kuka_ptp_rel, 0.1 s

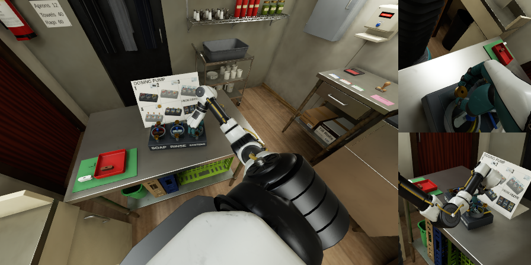R joints 24 36 88 75 -112 -81, 427 -349 106, 0 0 -100, -10 100 0, 18, tips 15 29 124, 24 63 125, 7 61 125, -10 43 56, -22 42 51. Torso joints 444. Base. Head -40 50. Camera 52 -55 682, 49 -41 -77, -64 -77 0

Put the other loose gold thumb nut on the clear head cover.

PTP_REL {A1 -5.02, A2 3.75, A3 4.95, A4 1.67, A5 9.63, A6 10.55}
GRIP(3.2)
SET_thumb({thumb_x 0.6, thumb_y 2.4, thumb_z -1.0})
SET_index({index_x -0.4, index_y -1.1, index_z -0.3})
SET_middle({middle_x -0.3, middle_y -1.0, middle_z -0.6})
SET_base({forward 0.0, left 0.0, turn_left -0.05})
